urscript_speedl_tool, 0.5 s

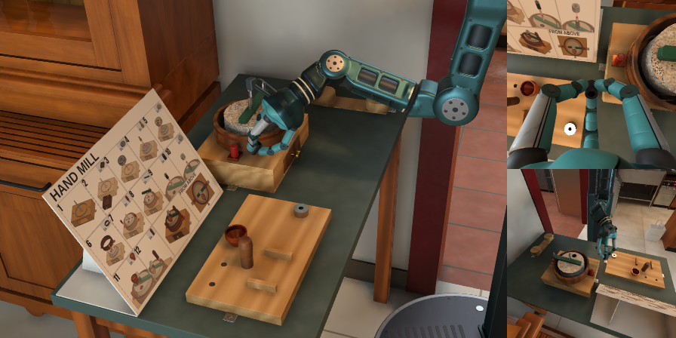R -42 833 1290, -57 82 9, 60 34 72, 14, tips 0 -15 152, 12 7 152, -14 8 152. Base. Camera 1785, -3 57 82, 100 6 0

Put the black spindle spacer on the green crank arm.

speedl(in_tool([0.207, 0.101, -0.062, -0.25, -0.21, -0.05]), a=5)
rq_move(255)
set_thumb([0.000, 0.000, 0.000])
set_index([0.000, 0.000, 0.000])
set_middle([0.000, 0.000, 0.000])
set_base([0.000, 0.000, 0.000])
